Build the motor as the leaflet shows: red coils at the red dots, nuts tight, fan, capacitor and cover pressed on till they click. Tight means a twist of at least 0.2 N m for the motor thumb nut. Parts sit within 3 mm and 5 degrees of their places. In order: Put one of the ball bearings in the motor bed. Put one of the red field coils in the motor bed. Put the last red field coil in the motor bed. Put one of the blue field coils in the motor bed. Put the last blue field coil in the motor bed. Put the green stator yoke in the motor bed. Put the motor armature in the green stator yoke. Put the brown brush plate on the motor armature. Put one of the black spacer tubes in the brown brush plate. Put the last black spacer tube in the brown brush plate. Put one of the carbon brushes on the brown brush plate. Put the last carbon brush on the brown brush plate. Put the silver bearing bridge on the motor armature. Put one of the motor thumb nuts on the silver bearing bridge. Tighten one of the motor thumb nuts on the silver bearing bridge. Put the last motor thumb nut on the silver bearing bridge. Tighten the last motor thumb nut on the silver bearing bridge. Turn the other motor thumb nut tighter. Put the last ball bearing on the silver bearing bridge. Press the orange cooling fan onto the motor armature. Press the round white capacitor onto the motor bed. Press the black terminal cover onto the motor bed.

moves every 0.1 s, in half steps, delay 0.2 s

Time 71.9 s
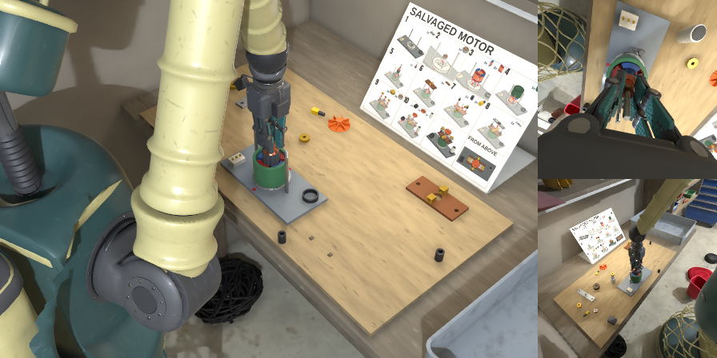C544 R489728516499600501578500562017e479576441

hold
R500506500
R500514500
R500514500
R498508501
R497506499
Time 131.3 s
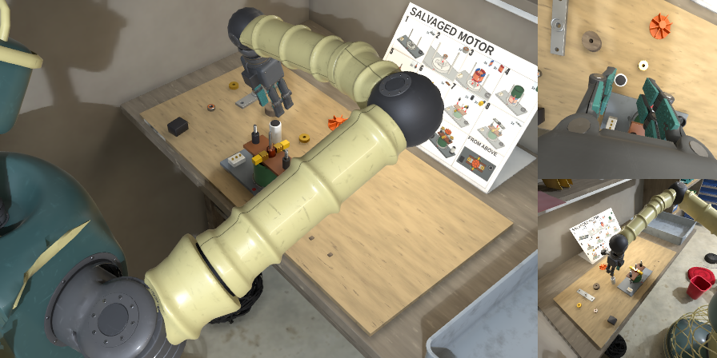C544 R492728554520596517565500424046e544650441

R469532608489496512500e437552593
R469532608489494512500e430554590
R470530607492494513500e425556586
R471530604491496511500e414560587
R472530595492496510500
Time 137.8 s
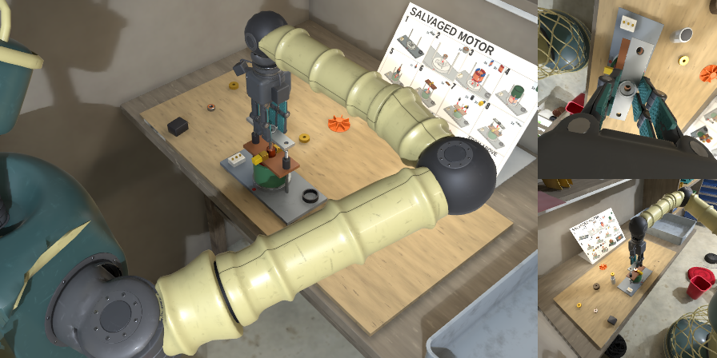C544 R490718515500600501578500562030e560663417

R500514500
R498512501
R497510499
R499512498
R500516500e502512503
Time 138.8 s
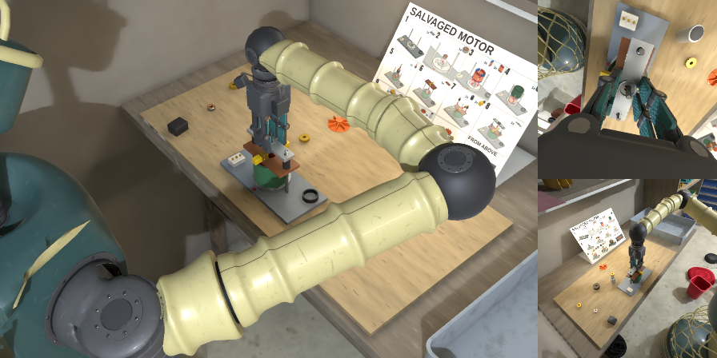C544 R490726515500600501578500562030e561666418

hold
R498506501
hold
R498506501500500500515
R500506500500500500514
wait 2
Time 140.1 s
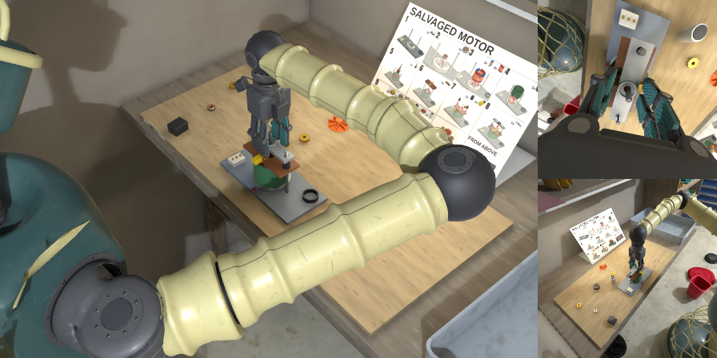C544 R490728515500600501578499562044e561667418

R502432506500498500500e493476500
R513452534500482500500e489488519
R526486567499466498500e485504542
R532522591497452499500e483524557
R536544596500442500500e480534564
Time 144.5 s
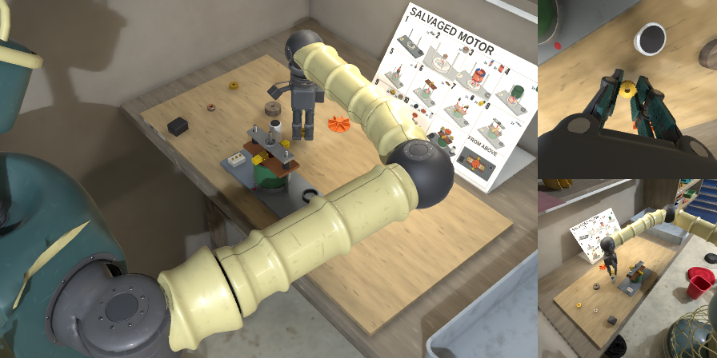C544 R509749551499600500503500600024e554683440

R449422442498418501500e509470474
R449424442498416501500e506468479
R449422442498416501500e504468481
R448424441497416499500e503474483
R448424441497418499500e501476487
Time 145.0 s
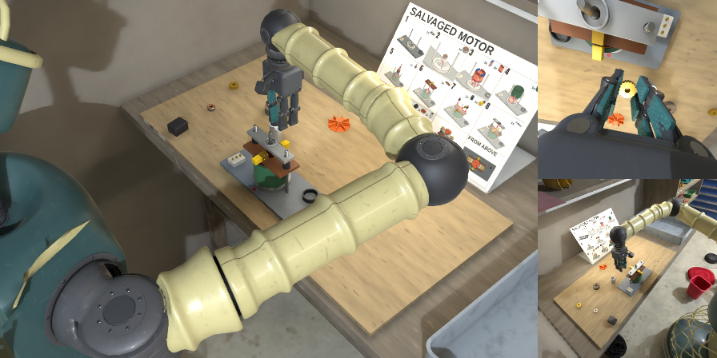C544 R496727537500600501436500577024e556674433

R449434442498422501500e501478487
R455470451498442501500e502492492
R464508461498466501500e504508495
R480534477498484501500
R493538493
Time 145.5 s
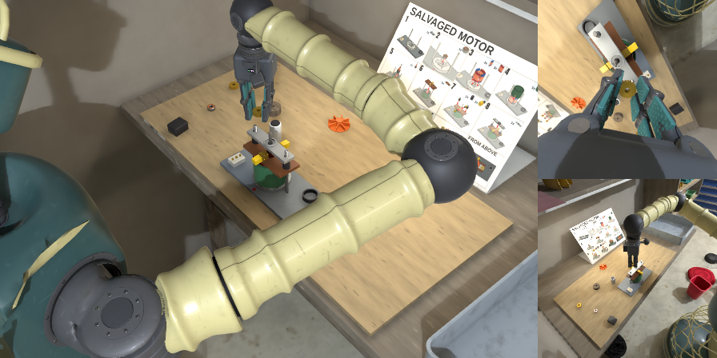C544 R483711521501600501402501518024e557668428

R499524498
hold
R497500499
hold
hold
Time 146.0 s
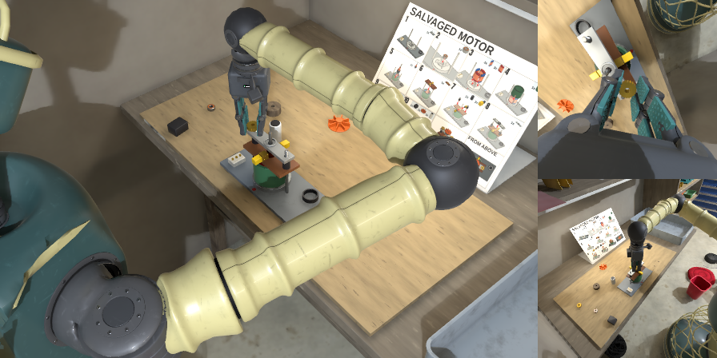C544 R480718518500600500401500511024e558671428

hold
R501500516
R504502531e492506520
R503504537e490508524
R503506534e490504521
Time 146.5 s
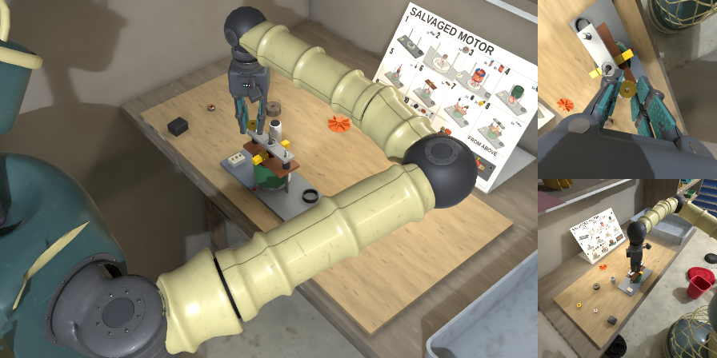C544 R481718521500600500401500512024e558671429

R502506521e494504513
R500510507
R501512502500500500500
R500512500
R498512501
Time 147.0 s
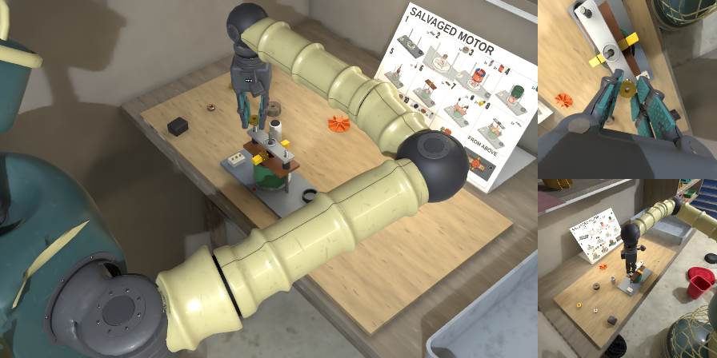C544 R481720526500600500401500511024e556673433

R497512499
R500512500
R500512500
R500508500
hold
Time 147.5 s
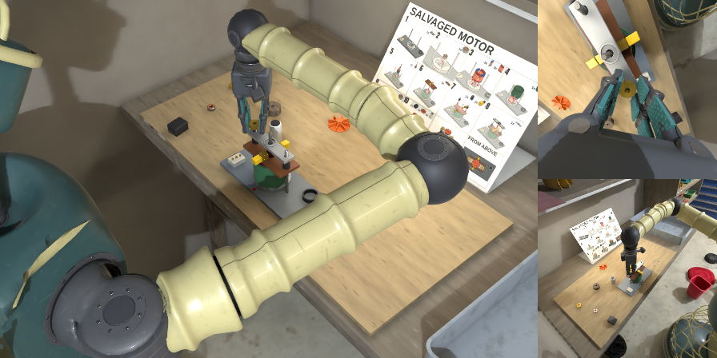C544 R481723526500600500401500511024e556674433

hold
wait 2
R498502501500518500500e500502500
R498502501500548500500
R498502501500576500500e499490498
R500502500502592499500e499490498
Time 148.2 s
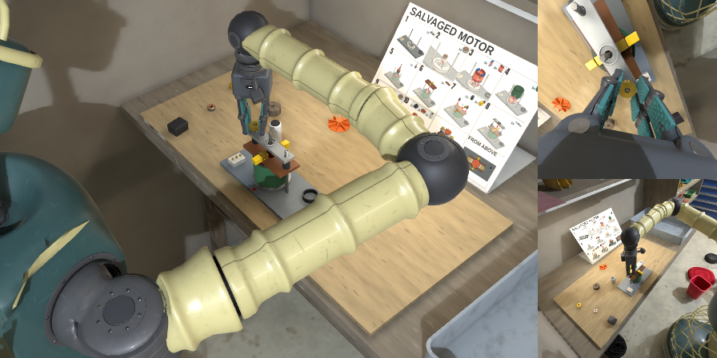C544 R481724526500600500401500517024e556674433

R500502500502598499500
R500502500500602500500e498482497
R500502500499602498500e497486499
R500500500499602498500
R500500500500602500500e496482498
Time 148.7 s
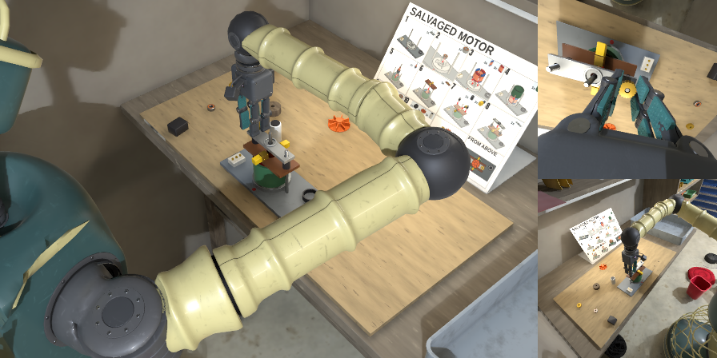C544 R481724526500600500446500584024e556670432

R500500500500602500500
R500500500499600498500e496482501
R500500500499602498500
R500500500500604500500e494480499
R500500500500606500500e494482499
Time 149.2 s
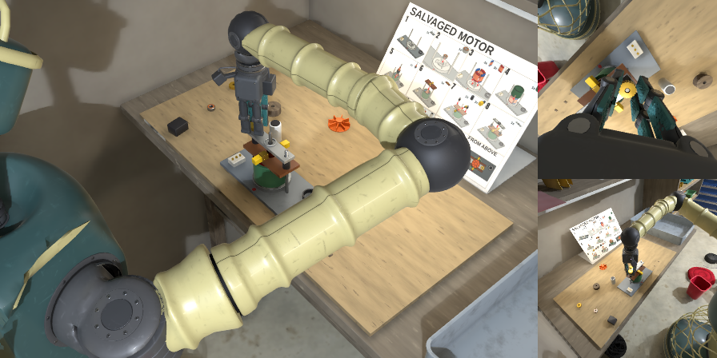C544 R481724526500600500528500596024e555665432

R500500500499606498500e494478499
R500500500499606498500e495476496
R500500500500606500500
R500500500500606500500e494474494
R500500500499606498500e493476497
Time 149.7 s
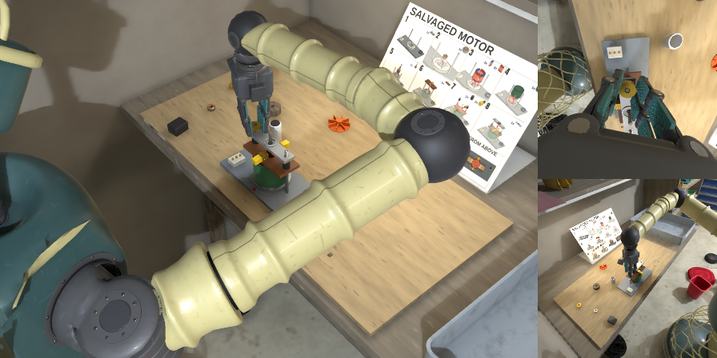C544 R481724526500600500598500520024e553659431

R500500500499606498500e492474498
R500500500499608498500e489468498
R500500500499606498500e489470498
R500500500499606498500e489470498
R500500500499606498500e487468499
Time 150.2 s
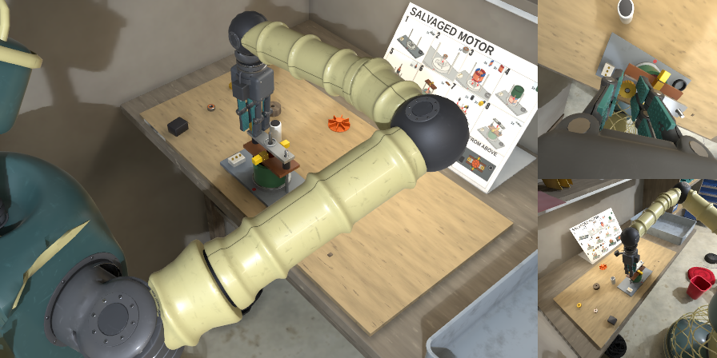C544 R481724526499600500570500428024e551652430

R500500500499606498500e486466497
R500500500499604498500e484466498
R500500500499594498500e486468497
R500500500499578498500
R500500500499546498500e491484501
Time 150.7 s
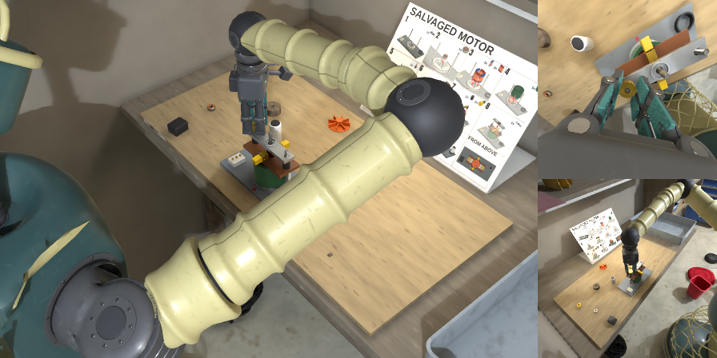C544 R481724526499600500488500401024e548644429

R500500500499518498500
hold
hold
R500500500500498500514
R500500500500498500512
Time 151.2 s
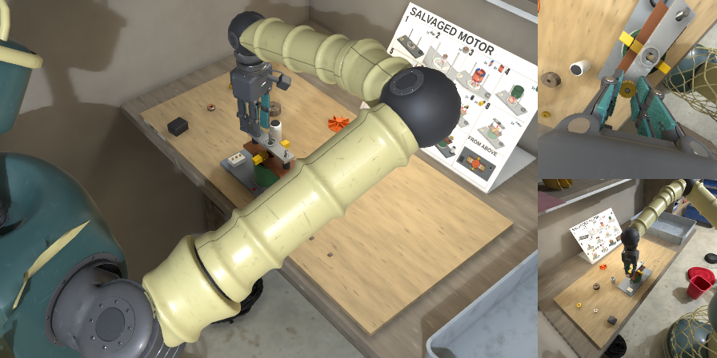C544 R481724526500600500444500417024e546640429

hold
hold
R498498501500496500500
R500500500500468500500e506512501
R500500500500436500500
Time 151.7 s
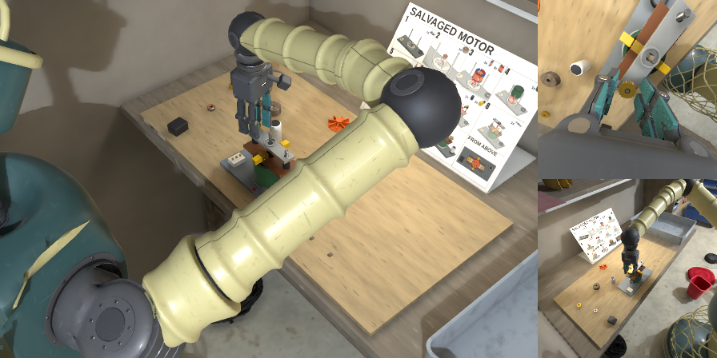C544 R481724526500600500444500417036e546640429

R500500500500414500500e514528500
R497498499500402500500e515536504
R497500499498396501500e515536504
R500500500500394500500e512532504
R500500500500394500500e511530502
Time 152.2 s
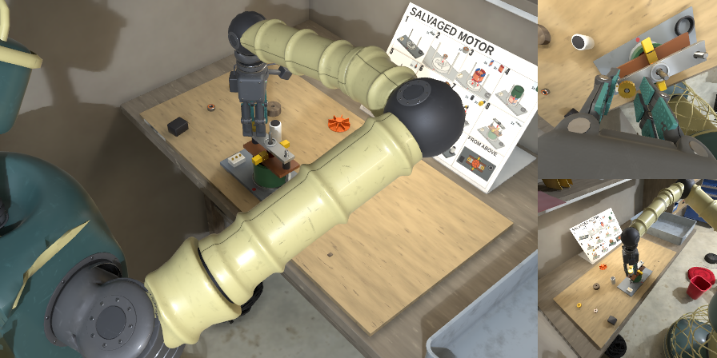C544 R481724526500600500502500400036e549646430

R500500500500394500500e509530503
R498500501500394500500e509528503
R498500501500394500500e509528503
R498500501500394500500e508526504
R498500501500394500500e506526506
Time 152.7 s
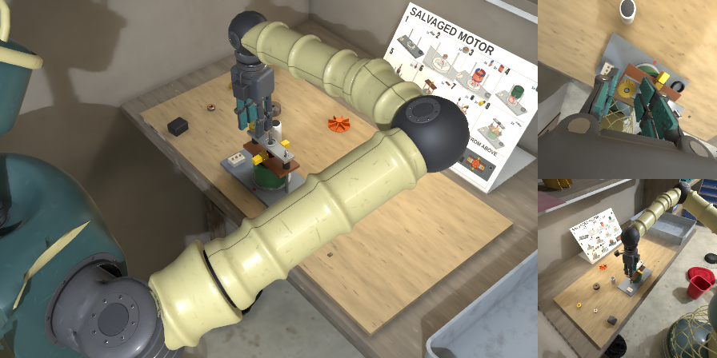C544 R481724526500600500585500447036e552654430

R499498498500394500500e505524504
R499500498500394500500e505524504
R500500500500394500500e505524504
R500500500500394500500e505524504
R498500501500396500500e503522505
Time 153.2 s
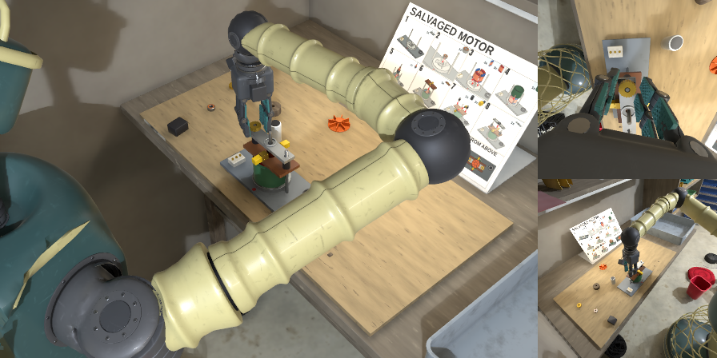C544 R481724526500600500591500542036e554661431

R500498500500394500500e503520505
R500498500500394500500e503522505
R500500500500398500500
R497500499500398500500e502518503
R497500499500398500500e502524506
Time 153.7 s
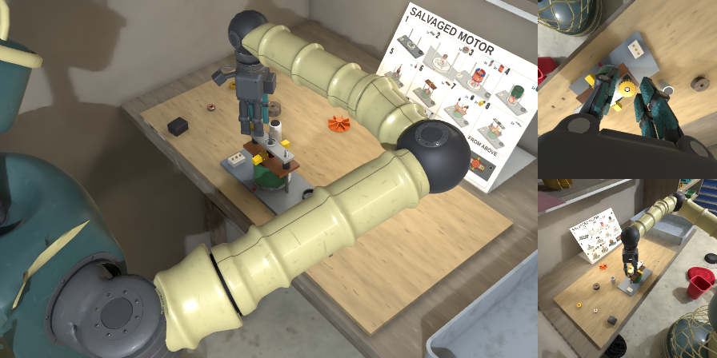C544 R481723526500600500514500599036e555667432

R500500500500398500500
R501498502500400500500e502518503
R500498500500400500500
R497502499500400500500e502520503
R498500501500400500500e502520503
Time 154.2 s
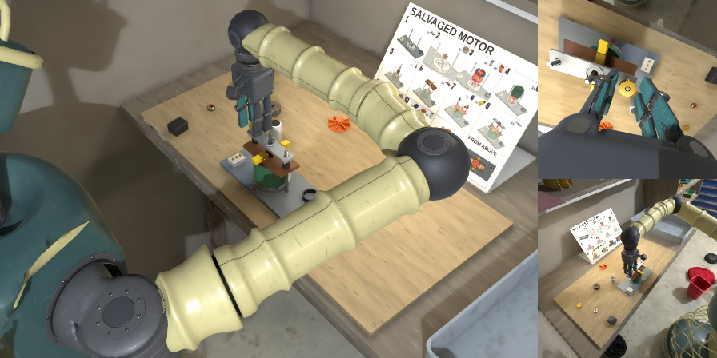C544 R481723526500600500427500569036e556672433

R500500500498404501500e501518504
R500498500500412500500
R497498499500434500500e501510502
R497500499500468500500
R500502500
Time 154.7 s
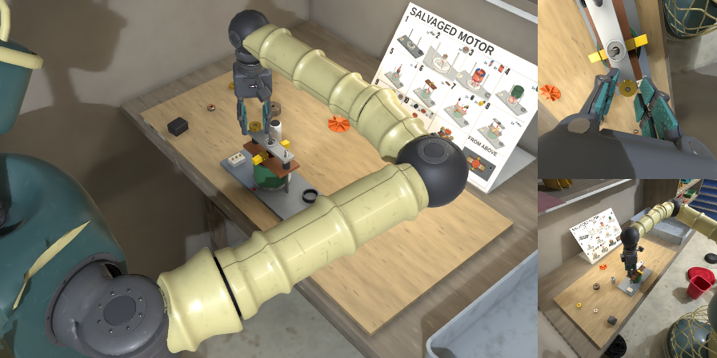C544 R481724526500600500401500486036e556676433

hold
R500498500500500500500
hold
hold
R500500500500500500479
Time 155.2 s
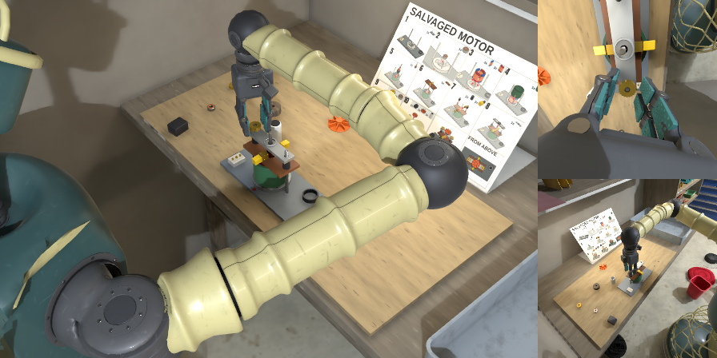C544 R481723526500600500404500472036e556677434

hold
hold
hold
R500500500500516500500
R500500500500546500500e498494501
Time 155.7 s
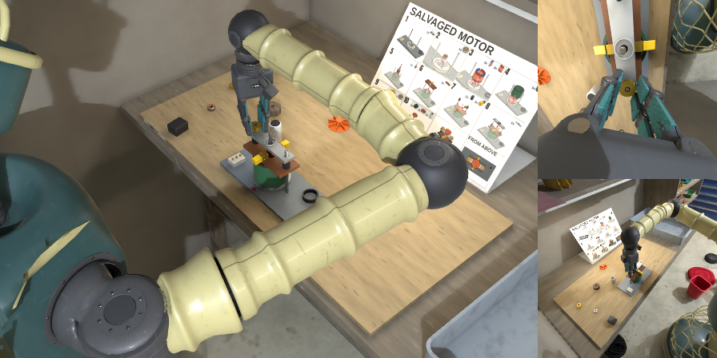C544 R481723526500600500404500471024e556677434

R500500500499572498500
R500500500499590498500e497484499
R500500500500598500500e497490499
R500500500502602499500
R500500500501606497500e498478497
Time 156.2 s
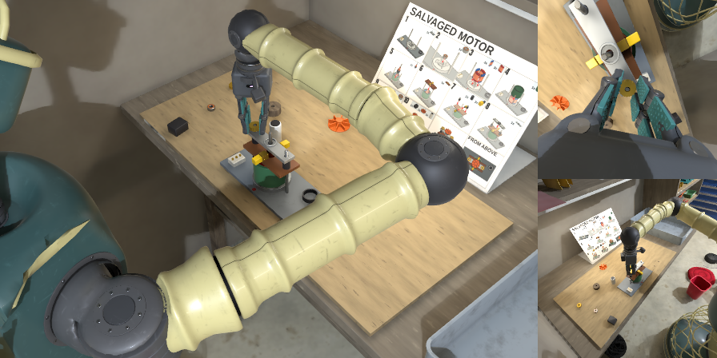C544 R481723526500600500402500520024e556674433

R500500500499606498500e497486499
R500500500500606500500
R500500500499606498500e498480497
R500500500499606498500
R500500500500604500500e496480498
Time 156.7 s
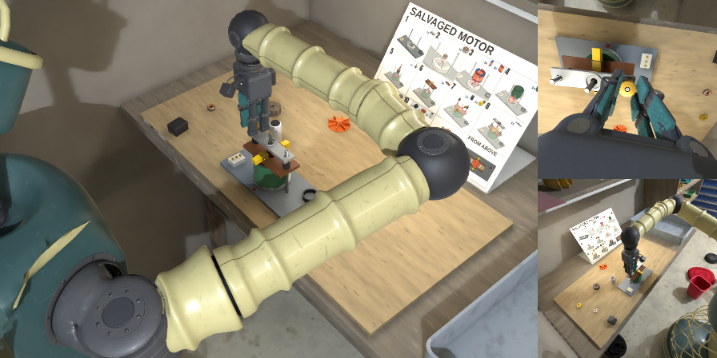C544 R481723526500600500462500592024e555669432

R500502500499604498500e497486499
R500502500499606498500
R500502500500606500500e495476496
R500502500500606500500e497480495
R500502500499606498500e494480499
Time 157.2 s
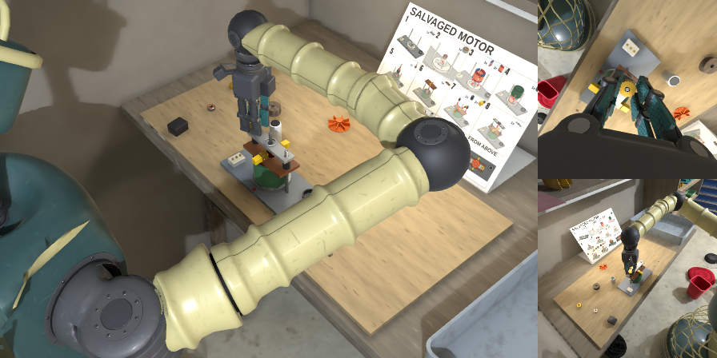C544 R481723526500600500547500588024e554664432

R500502500499606498500
R502502499499606498500e493476497
R502502499501606497500e493478497
R502502499501606497500e493476497
R502502499499604498500
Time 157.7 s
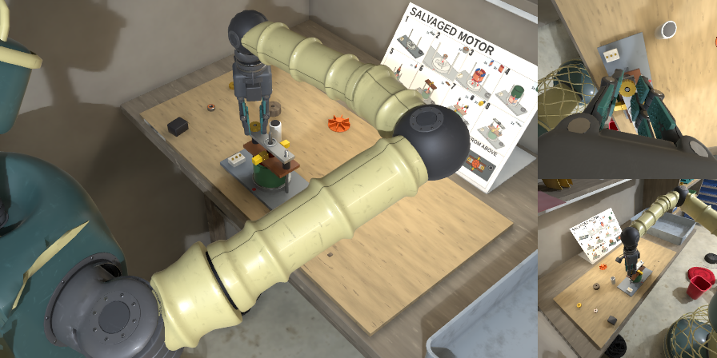C544 R481724526500600500600500498024e553658431

R502502499499604498500e489468498
R502502499499606498500e491472497
R502502499499606498500e491472497
R502502499499606498500e489470498
R502502499499606498500e486466497
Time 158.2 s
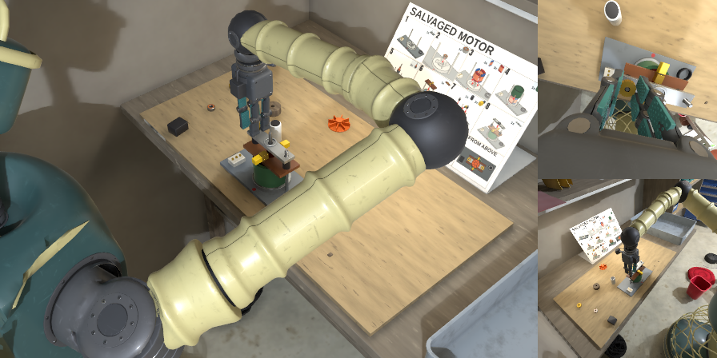C544 R481724526500600500562500421024e551651430

R502502499499604498500e486468497
R502502499499592498500
R502502499499574498500e489474498
R502502499499544498500
hold
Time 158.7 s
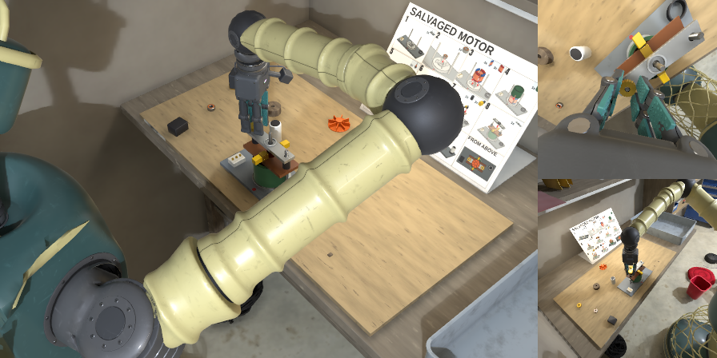C544 R481724526499600500463500407024e547642429

hold
R502502499499498498514
R502502499499498498512
hold
R500498500500500500500
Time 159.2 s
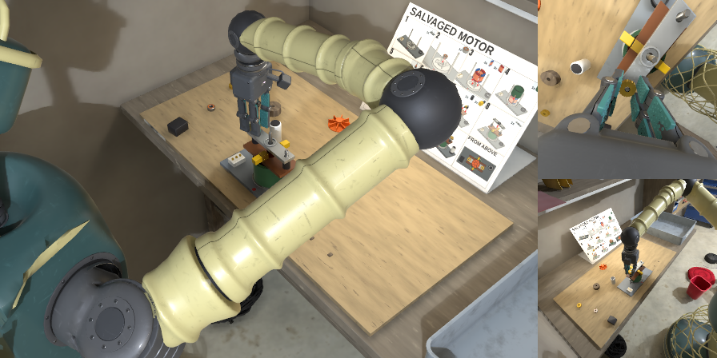C544 R481724526500600500445500416027e546641429

hold
R500500500500480500500
R498500501500448500500e509520503
R498500501500422500500e514530503
R500500500500404500500e514532503
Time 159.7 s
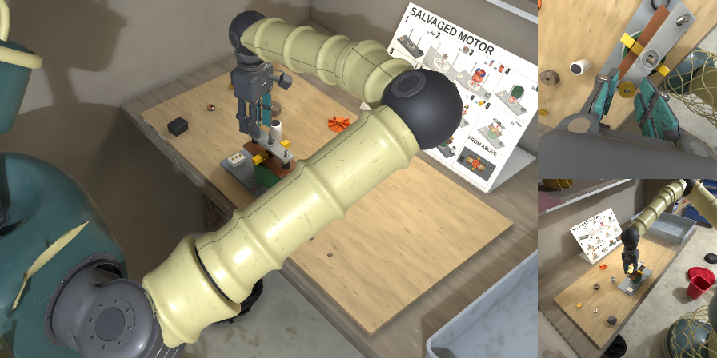C544 R482724526500600500450500413036e546641429

R500500500500396500500e514534503
R498500501500396500500
R498500501498396501500e511528502
R499500498498394501500e512534504
R500500500500394500500e511532502
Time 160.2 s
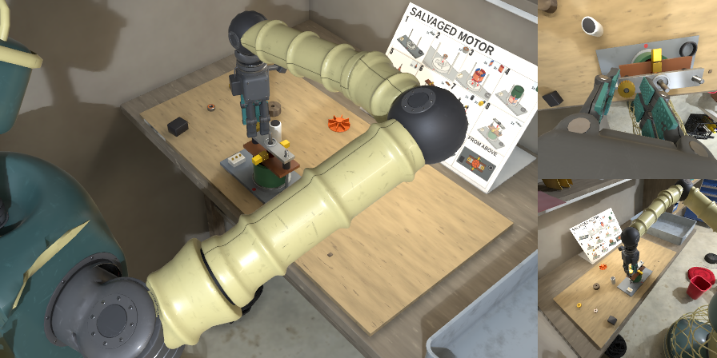C544 R482724526500600500534500406036e550649430

R498500501500396500500e508528504
R497500499500396500500e506526506
R498500501500394500500e508526504
R500500500500394500500e507524503
R500502500500394500500e507524503
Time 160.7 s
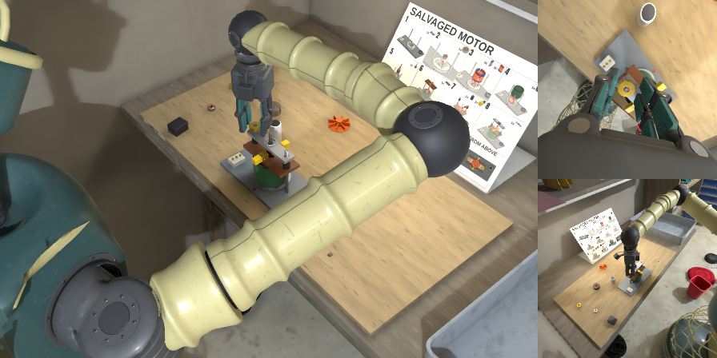C544 R481724526500600500597500477036e553657431

R500500500500394500500e505524504
R500500500500396500500e503522505
R497500499500396500500e505526504
R499498498500394500500
R500500500500394500500e504520502
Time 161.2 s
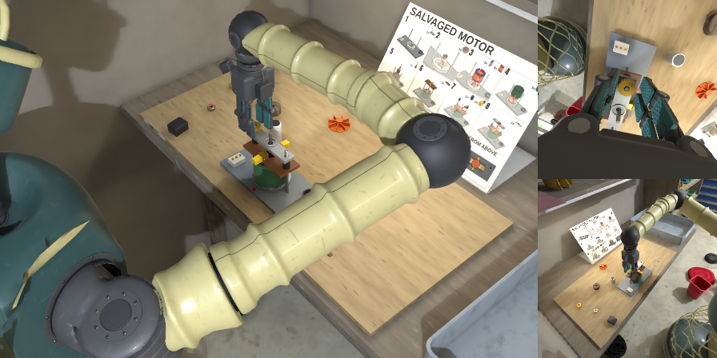C544 R482724526500600500573500569036e554663431

R498500501500396500500e503524505
R498502501498396501500
R500500500500394500500e502518503
R499498498500394500500e504522502
R499500498500396500500e502520503
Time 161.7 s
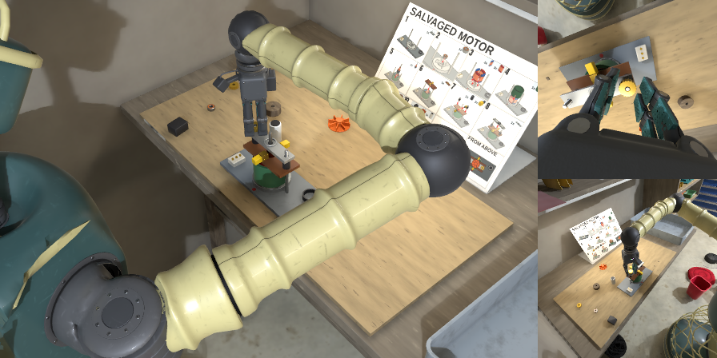C544 R482724526500600500482500598036e555669432

R500502500500394500500e501518504
R498500501500394500500e502518503
R498498501500396500500e502518503
R500500500500400500500
R500500500500412500500e501514502
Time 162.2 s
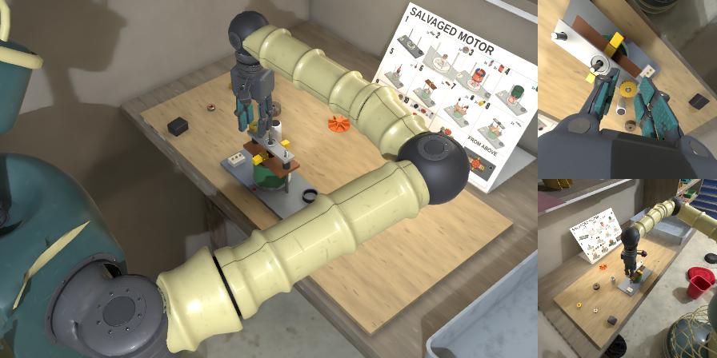C544 R482724526500600500412500548036e556674433

R498498501500434500500
R498500501500466500500
hold
hold
R500500500500502500479
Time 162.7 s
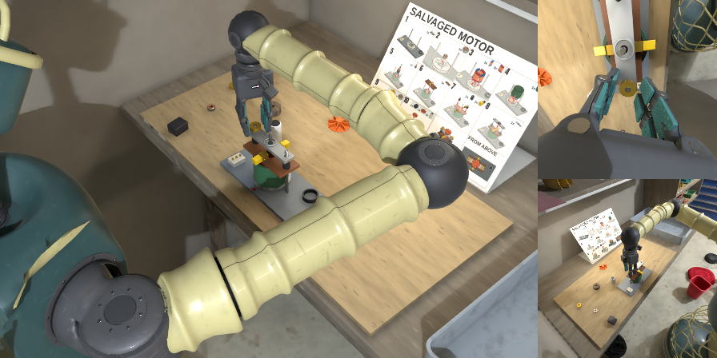C544 R481724526500600500404500472036e556677433

hold
hold
hold
R500500500500504500500
R500500500500528500500e500500500
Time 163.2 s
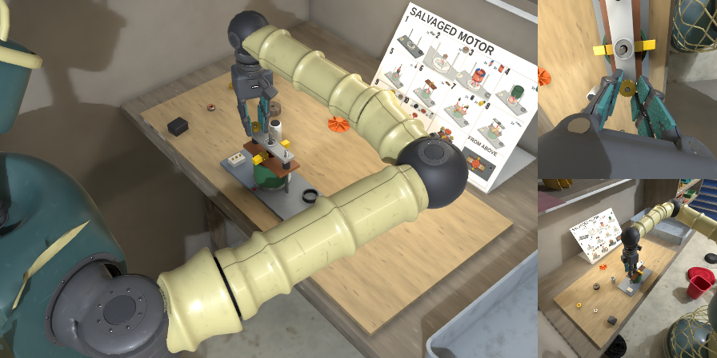C544 R481724526500600500404500472024e556677433

R500500500499560498500
R502500499499586498500e499488498
R502500499500600500500e499490498
R502500499500604500500
R502500499499604498500e496480501
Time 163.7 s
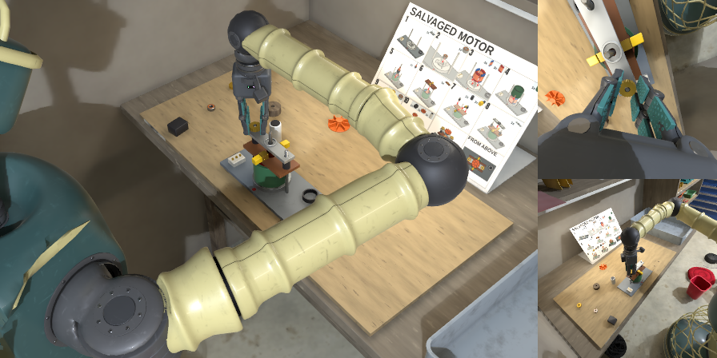C544 R481724526500600500401500512024e556675433

R502500499499606498500e497486499
R502500499499606498500e496484501
R502500499499606498500
R502500499499606498500e496478498
R502500499499604498500e498482497
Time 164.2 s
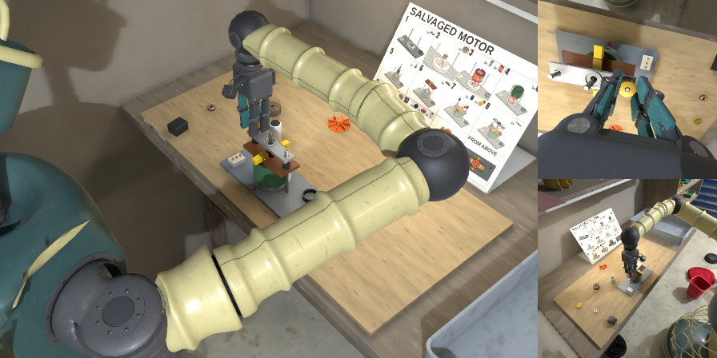C544 R481724526500600500455500589024e556671433

R502500499499604498500e496480498
R502500499499606498500e494478499
R502500499499606498500e494478499
R502500499499606498500e493476500
R502500499499606498500e495476496
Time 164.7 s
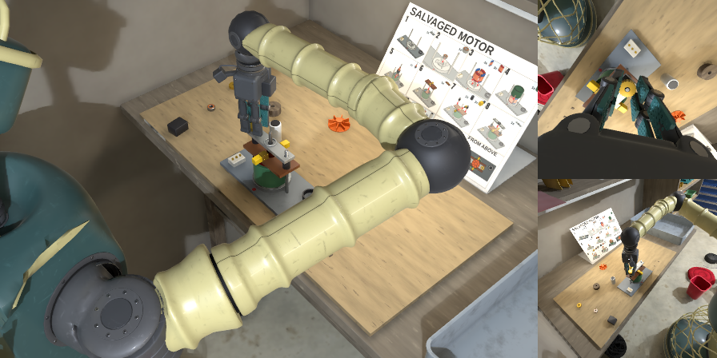C544 R481724526499600500550500587024e555665432

R502500499499604498500e493476497
R502500499499604498500e493474497
R502500499499606498500e492472498
R502500499499606498500e492472498
R502500499499606498500e490472499
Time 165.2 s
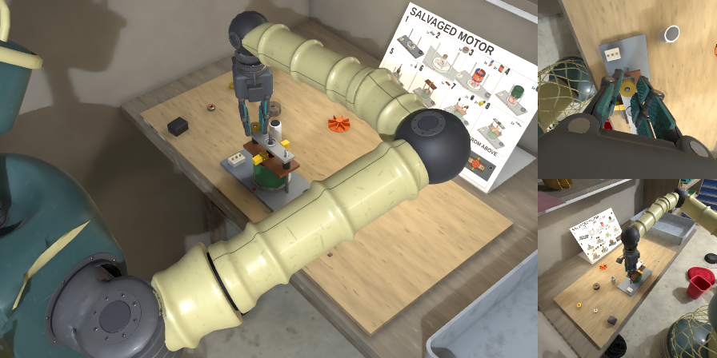C544 R481724526499600500600501506024e553659431

R502502499499606498500e488470501
R502502499499606498500e488472501
R502502499499606498500
R502502499499606498500e486468500
R502502499499604498500e487470499
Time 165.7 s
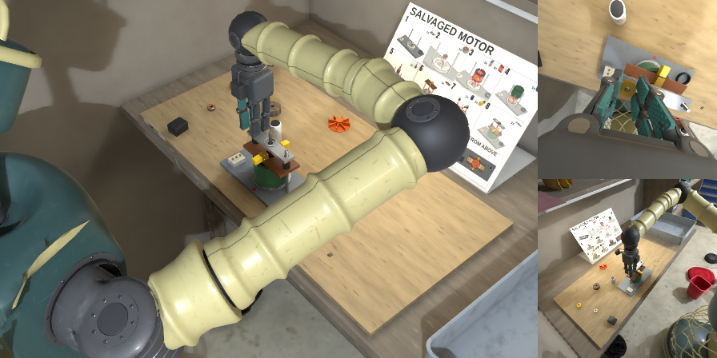C544 R481724526499600500568501426024e551652430

R502502499499604498500e486470500
R502502499499598498500
R502502499499586498500e486472500
R502502499499556498500
hold
